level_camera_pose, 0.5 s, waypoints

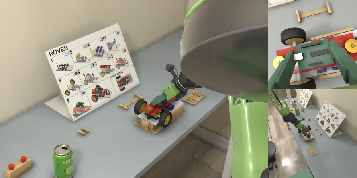R 142 895 1366, -50 77 40, 62 0 78, 67. Base. Camera 1794, 2 53 85, 100 -4 0
R535724591450577540562500578067 B500500500

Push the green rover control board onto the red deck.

R535725591450577540562500578057
